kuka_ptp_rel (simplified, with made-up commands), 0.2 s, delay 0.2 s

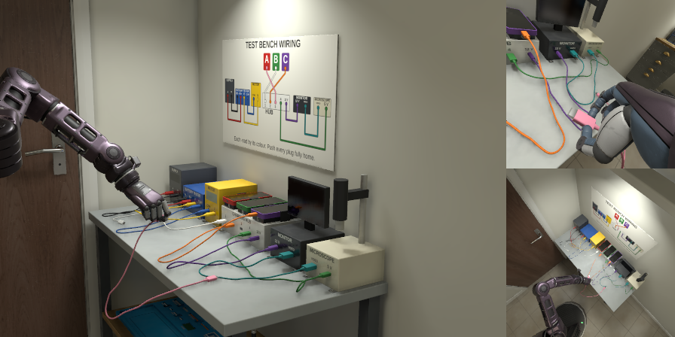R joints 110 -3 128 112 36 14 -96, 340 -486 112, 20 -21 -96, -72 -70 0, 5, tips 15 26 90, 17 49 91, 6 38 52, -8 36 46, -18 35 42. Torso joints 646. Base. Camera -1088 -364 523, 95 -25 -19, -25 -97 0

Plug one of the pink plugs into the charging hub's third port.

PTP_REL {A1 0.27, A2 -0.23, A3 0.06, A4 0.51, A5 0.04, A6 -0.27, A7 -0.03}
GRIP(0.0)
SET_base({forward 28.8, left -26.7, turn_left 0.01})
